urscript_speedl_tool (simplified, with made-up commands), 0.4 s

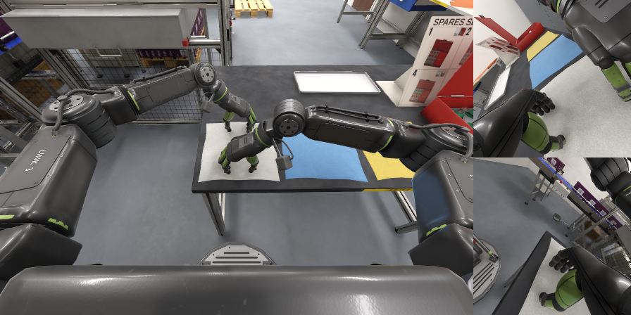R 9 454 270, 0 100 0, -100 0 1, 55, tips 15 12 124, 21 81 125, 4 82 125, -12 83 122, -28 84 109. L 8 454 442, 0 100 0, -100 0 0, 55, tips 15 -12 124, 21 -81 125, 4 -82 125, -12 -82 122, -27 -84 109. Base. Head 0 55. Camera 471, 0 82 57, 100 0 0

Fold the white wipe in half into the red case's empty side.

right: speedl(in_tool([0.000, 0.001, 0.005, 0.00, 0.00, 0.00]), a=5)
right: rq_move(110)
right: set_thumb([0.000, 0.000, 0.000])
right: set_index([0.000, 0.000, 0.000])
right: set_middle([0.000, 0.000, 0.000])
right: set_ring([0.000, 0.000, 0.000])
right: set_little([0.000, 0.000, 0.000])
left: speedl(in_tool([0.000, 0.000, 0.009, 0.00, 0.00, 0.00]), a=5)
left: rq_move(109)
left: set_thumb([0.000, 0.000, 0.000])
left: set_index([0.000, 0.000, 0.000])
left: set_middle([0.000, 0.000, 0.000])
left: set_ring([0.000, 0.000, 0.000])
left: set_little([0.000, 0.000, 0.000])
set_base([0.000, 0.000, 0.000])
set_head([0.00, 0.00])
